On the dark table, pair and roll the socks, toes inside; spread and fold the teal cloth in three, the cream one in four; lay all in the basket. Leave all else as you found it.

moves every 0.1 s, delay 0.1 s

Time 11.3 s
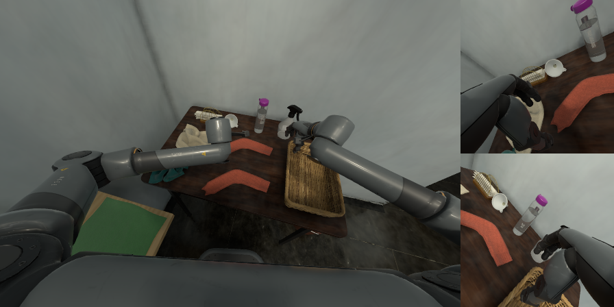C552 R560624363499599511491489599064t517506624i527587625m506586625r484586621e617581259 L488629368497599511521511403059t517491623i527416625m506414624r484416621e411584301 E503553

R473539520502498501500t500504500i500496500m500495500r500495500 L505531509503495500500t500496500i500505500m500505500r500505500e514510502
R473539519503497500500t500508500i500496500m500495500r500495500 L505531509502495501500t500496500i500505500m500505500r500505500e516511501
R474538519503497500500t500504500i500495500m500495500r500495500 L505531509502495500500t500496500i500505500m500505500r500505500e516512500
R477535517503498501500m500495500r500495500 L504529507502496500500t500496500i500505500m500505500r500505500
R482531513502499501500t500503500i500495500m500495500r500495500 L503525506501497500500t500496500m500505500
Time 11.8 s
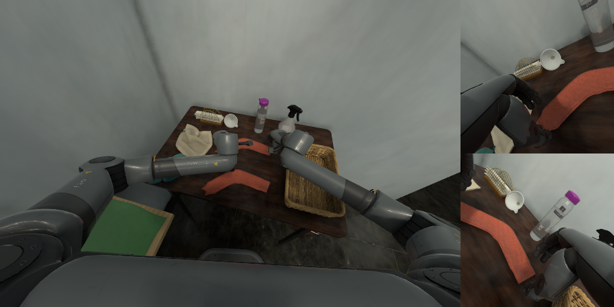C553 R545645373498599515486485598047t517515624i526578625m506578625r485578621e603596268 L490646373495599515529515406045t517485623i526424625m506422625r485424621e419589301 E503553

R489524508502499500500t500504500i500496500m500496500 L502520504501498500500t500496500m500504500
R495519504 L501517501i500502500m500501500
R499516501t500503499i500497499 L501515500t499500500i500501500m500501500
R499513500t500502500i500500499 L500513500t500498500i500501500m500501500
R500511500t500501500 L500511500t500499500i500499500
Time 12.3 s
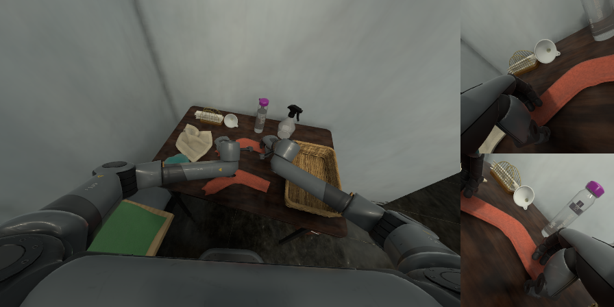C552 R542655376498599516485484598038t517519623i526573625m506574625r485575621e597600269 L491655374495599515531516406039t517481624i526427625m506425625r485425621e423593300 E503553

R501511500i500501500 L500509500
R501512500 L499510500
hold
Lt501502501
Lt502503501
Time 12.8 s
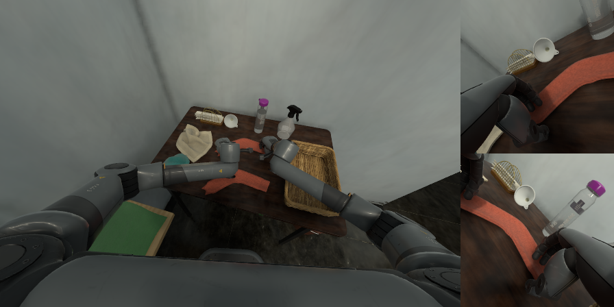C552 R542655377498599517485483597037t516521623i526574624m506574625r485575621e597601271 L491656375496599516531516406036t516478623i526426625m506426624r485425621e423594301 E503553

Rm500499500r500499500 Li500501500r500501500
Rt501502500i500499500e500500499 Lt501502501
R501509501t501506500i500497500m500498500r500497500 L499508503t501501501m500502500r500502500
R502507502t502511498i500495499m500497499 L499506503t501499500i500501500m500501500r500502500
R502505503i500495499m500497499r500496500 L498505503501499501500t501494499i500504499m500502499r500505500
R501504504502500500500t502509498i500495499m500497499 L498504503502499501500t502489498i500506499m500503499
